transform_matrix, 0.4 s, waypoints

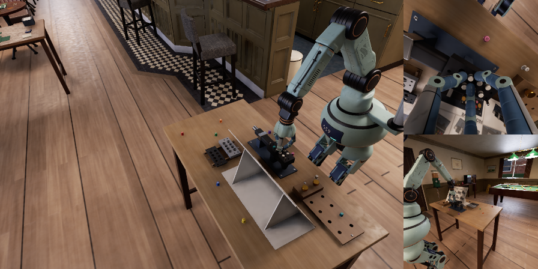R 434 58 107, 0 0 -100, -9 100 0, 17, tips 0 -16 147, 15 8 147, -15 8 147. Base. Camera 1058 739 1003, -24 -70 -67, -92 39 -8
matrix: -0.996 -0.090 0.004 0.434 -0.090 0.996 0.001 0.058 -0.004 0.001 -1.000 0.107; gripper: 0.017; thumb: 0.000 -0.016 0.147; index: 0.015 0.008 0.147; middle: -0.015 0.008 0.147
base: 0.000 0.000 0.000

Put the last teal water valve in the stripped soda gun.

matrix: -0.996 -0.090 0.004 0.431 -0.090 0.996 0.001 0.076 -0.004 0.001 -1.000 0.148; gripper: 0.018; thumb: 0.000 -0.017 0.147; index: 0.015 0.009 0.147; middle: -0.014 0.008 0.147
